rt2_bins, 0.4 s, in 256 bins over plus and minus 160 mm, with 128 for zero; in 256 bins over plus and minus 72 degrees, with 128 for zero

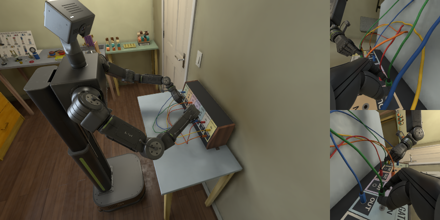R 627 -71 152, 58 8 -81, -9 100 3, 3, tips 13 29 104, 13 51 105, 6 38 53, -8 35 48, -18 34 44. L 618 134 95, 60 -9 -79, 12 99 -2, 3, tips 13 -28 104, 13 -50 105, 6 -38 53, -9 -36 47, -19 -35 43. Base. Camera 238 -688 851, 21 70 -68, 96 -28 1

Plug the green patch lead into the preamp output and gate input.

0 129 128 127 128 128 128 255 129 128 128 128 128 128 128 128 128 128 129 127 128 129 127 129 128 128 128 128 128 255 128 128 128 128 128 128 128 128 128 128 128 128 128 128 128 128 128 128
